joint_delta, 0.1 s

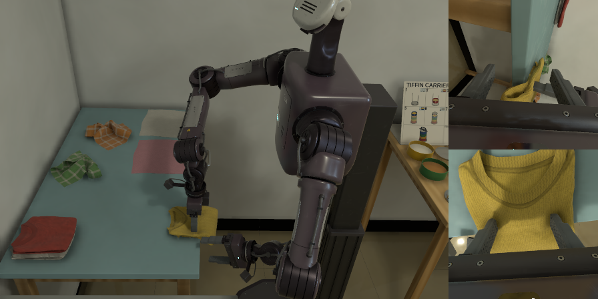R joints 74 13 -107 93 -70 -17 -9, 380 -6 882, 1 0 -100, -4 -100 0, 76. L joints 17 42 -113 98 78 -14 -48, 332 112 865, 91 -30 -30, 30 -2 95, 79. Torso joints 847. Base. Camera 343 997 1868, -4 -82 -57, -100 2 4

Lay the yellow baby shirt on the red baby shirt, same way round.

R497501497498504499497501 L500500500501500500500500 B500500500
